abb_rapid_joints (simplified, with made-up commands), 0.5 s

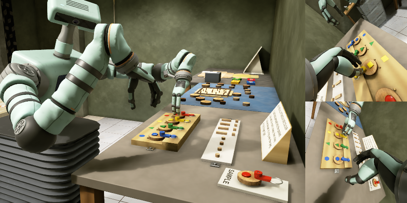R joints 73 50 -4 105 124 -132 49, 570 -199 944, 0 0 -100, 65 76 1, 49, tips 13 8 104, 20 70 106, 5 70 105. L joints 93 48 -49 87 123 -87 0, 598 45 865, 0 0 -100, -14 99 0, 11, tips 13 -27 105, 20 -50 106, 5 -51 105. Torso joints 91. Base. Camera 852 -848 1118, -36 91 -23, 93 37 1
T_ROB_R: MoveAbsJ [73.2,49.7,-3.5,105.4,124.1,-132.1,48.7], v10, fine, tool0;
T_ROB_R: g_MoveTo 49.4;
T_ROB_R: Set_thumb [12.7,8.1,104.3];
T_ROB_R: Set_index [20.2,70.0,105.6];
T_ROB_R: Set_middle [5.1,70.2,105.0];
T_ROB_L: MoveAbsJ [93.0,48.1,-49.3,86.9,123.2,-87.2,-0.4], v10, fine, tool0;
T_ROB_L: g_MoveTo 10.9;
T_ROB_L: Set_thumb [12.7,-27.2,104.6];
T_ROB_L: Set_index [20.2,-50.1,105.7];
T_ROB_L: Set_middle [5.1,-51.2,105.3];
Set_torso [91.2];
Set_base [0.0,0.0,0.0];

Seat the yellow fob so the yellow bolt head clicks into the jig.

T_ROB_R: g_MoveTo 49.5;
T_ROB_R: Set_thumb [12.7,8.4,104.2];
T_ROB_R: Set_middle [5.1,69.8,105.0];
T_ROB_L: MoveAbsJ [93.3,48.9,-49.6,88.2,122.2,-86.4,2.3], v20, fine, tool0;
T_ROB_L: g_MoveTo 0.0;
T_ROB_L: Set_thumb [12.8,-35.9,104.6];
T_ROB_L: Set_index [20.2,-42.2,105.8];
T_ROB_L: Set_middle [5.2,-42.2,105.4];
Set_base [0.1,0.0,0.0];
